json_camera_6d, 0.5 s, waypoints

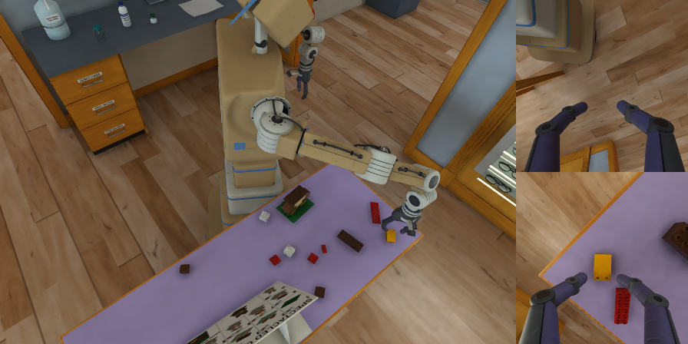R 512 216 1208, -2 60 80, -99 -13 7, 43, tips 0 -30 146, 0 29 146. L 216 -395 1612, -2 60 80, -24 -78 58, 43, tips 0 31 146, 0 -29 147. Base. Camera 1861, 2 -60 -80
{"right": {"position": [0.512, 0.216, 1.208], "rotation": [-0.143, 0.793, -0.592, -0.990, -0.125, 0.071], "gripper": 0.043, "thumb": [0.000, -0.030, 0.146], "index": [0.000, 0.029, 0.146]}, "left": {"position": [0.216, -0.395, 1.612], "rotation": [-0.971, 0.183, -0.157, -0.240, -0.780, 0.578], "gripper": 0.043, "thumb": [0.000, 0.031, 0.146], "index": [0.000, -0.029, 0.147]}, "base": [0.000, 0.000, 0.000]}

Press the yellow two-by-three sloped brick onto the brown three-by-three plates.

{"right": {"position": [0.512, 0.223, 1.221], "rotation": [-0.146, 0.791, -0.594, -0.989, -0.131, 0.068], "gripper": 0.043, "thumb": [0.000, -0.030, 0.146], "index": [0.000, 0.030, 0.146]}, "left": {"position": [0.216, -0.395, 1.612], "rotation": [-0.971, 0.183, -0.157, -0.240, -0.780, 0.578], "gripper": 0.044, "thumb": [0.000, 0.031, 0.146], "index": [0.000, -0.030, 0.147]}, "base": [0.000, 0.000, 0.001]}
